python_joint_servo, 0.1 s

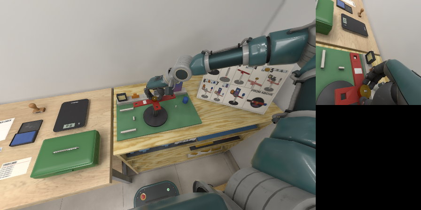R joints 120 48 -137 115 98 -23 2, 500 -91 187, 2 3 -100, 57 82 3, 22, tips 14 28 124, 24 65 125, 6 64 125, -10 43 56, -22 42 51. Torso joints 801. Base. Head -13 53. Camera 126 -21 634, 58 -13 -80, -22 -97 0
arm.servo_j([2.102, 0.843, -2.383, 2.007, 1.714, -0.401, 0.031])
arm.gripper.move(0.022)
arm.move_thumb(0.014, 0.028, 0.124)
arm.move_index(0.024, 0.065, 0.125)
arm.move_middle(0.006, 0.064, 0.125)
arm.move_ring(-0.010, 0.043, 0.056)
arm.move_little(-0.022, 0.042, 0.051)
torso.move(0.801)
base.move(0.000, 0.000, 0.000)
head.move(-0.226, 0.926)

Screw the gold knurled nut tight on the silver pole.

arm.servo_j([2.102, 0.852, -2.373, 2.082, 1.288, -0.455, 0.597])
arm.gripper.move(0.007)
arm.move_thumb(0.017, 0.042, 0.120)
arm.move_index(0.022, 0.059, 0.123)
arm.move_middle(0.006, 0.057, 0.123)
arm.move_ring(-0.011, 0.043, 0.055)
arm.move_little(-0.022, 0.042, 0.052)
head.move(-0.225, 0.926)
